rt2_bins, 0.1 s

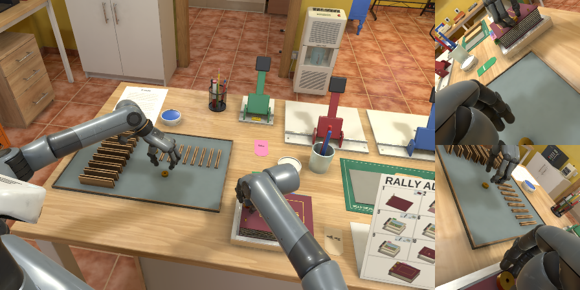R 615 -105 91, -1 -1 -100, 55 84 -1, 30, tips 17 24 123, 26 70 124, 6 69 124, -13 40 66. L 639 227 69, 0 2 -100, -41 91 2, 36, tips 16 -21 124, 26 -73 125, 6 -73 125, -13 -40 66. Base. Camera 12 -329 870, 66 37 -65, 50 -86 3

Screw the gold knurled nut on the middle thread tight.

0 128 128 129 129 128 167 176 128 128 128 128 128 128 128 128 128 128 128 128 128 128 128 128 128 128 160 128 128 128 128 128 128 128 128 128 128 128 128 128 128 128
